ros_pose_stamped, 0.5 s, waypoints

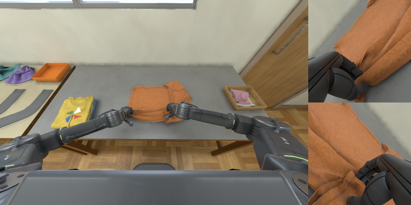R 462 -104 807, 0 0 -100, 97 24 0, 33, tips 12 16 105, 18 62 105, 3 62 105, -10 63 102, -23 64 92. L 447 157 793, 7 -1 -100, -98 21 -7, 0, tips 14 -36 103, 18 -49 106, 3 -48 105, -11 -43 103, -23 -44 92. Base. Head 0 54. Camera 125 0 1402, 58 0 -81, 0 -100 0
right_pose: {position: {x: 0.4621, y: -0.1036, z: 0.8067}, orientation: {x: -0.616, y: -0.788, z: 0.000, w: 0.000}}
right_gripper: {position: 0.0333}
right_thumb: {thumb_x: 0.0120, thumb_y: 0.0164, thumb_z: 0.1046}
right_index: {index_x: 0.0181, index_y: 0.0623, index_z: 0.1054}
right_middle: {middle_x: 0.0033, middle_y: 0.0623, middle_z: 0.1052}
right_ring: {ring_x: -0.0105, ring_y: 0.0627, ring_z: 0.1024}
right_little: {little_x: -0.0232, little_y: 0.0643, little_z: 0.0922}
left_pose: {position: {x: 0.4473, y: 0.1569, z: 0.7932}, orientation: {x: -0.629, y: 0.777, z: -0.027, w: 0.022}}
left_gripper: {position: 0.0000}
left_thumb: {thumb_x: 0.0144, thumb_y: -0.0365, thumb_z: 0.1026}
left_index: {index_x: 0.0179, index_y: -0.0493, index_z: 0.1056}
left_middle: {middle_x: 0.0032, middle_y: -0.0478, middle_z: 0.1048}
left_ring: {ring_x: -0.0109, ring_y: -0.0426, ring_z: 0.1025}
left_little: {little_x: -0.0234, little_y: -0.0443, little_z: 0.0921}
base: {forward: 0.0000, left: 0.0000, turn_left: 0.000}
head: {pan: 0.001, tilt: 0.951}

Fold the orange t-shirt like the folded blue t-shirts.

right_pose: {position: {x: 0.4616, y: -0.1036, z: 0.8210}, orientation: {x: -0.616, y: -0.788, z: 0.001, w: 0.000}}
right_gripper: {position: 0.0354}
right_thumb: {thumb_x: 0.0121, thumb_y: 0.0156, thumb_z: 0.1046}
right_index: {index_x: 0.0181, index_y: 0.0627, index_z: 0.1054}
right_middle: {middle_x: 0.0034, middle_y: 0.0627, middle_z: 0.1051}
right_ring: {ring_x: -0.0104, ring_y: 0.0631, ring_z: 0.1024}
right_little: {little_x: -0.0231, little_y: 0.0647, little_z: 0.0921}
left_pose: {position: {x: 0.4478, y: 0.1577, z: 0.7924}, orientation: {x: -0.627, y: 0.779, z: -0.023, w: 0.019}}
left_gripper: {position: 0.0004}
left_thumb: {thumb_x: 0.0144, thumb_y: -0.0485, thumb_z: 0.0976}
left_index: {index_x: 0.0171, index_y: -0.0384, index_z: 0.1016}
left_middle: {middle_x: 0.0036, middle_y: -0.0450, middle_z: 0.1035}
left_ring: {ring_x: -0.0109, ring_y: -0.0442, ring_z: 0.1025}
left_little: {little_x: -0.0233, little_y: -0.0451, little_z: 0.0921}
base: {forward: 0.0001, left: 0.0000, turn_left: 0.000}
